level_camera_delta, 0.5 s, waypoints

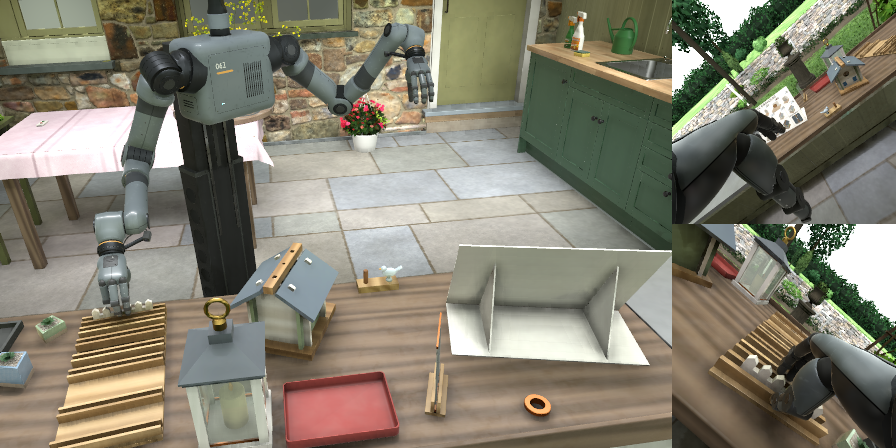R -555 775 1042, 7 96 -28, 26 -29 -92, 27, tips 16 25 123, 25 69 125, 6 69 125, -13 40 67. L 241 435 1652, 3 98 -22, -10 22 97, 96, tips 17 13 122, 29 -106 123, 6 -107 125, -18 -107 121. Base. Camera 1640, -2 47 88, 100 3 0

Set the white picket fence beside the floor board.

R500500500500500500491t500501500i499490499m500493500r500500500 L500500500t500500500 B500500500
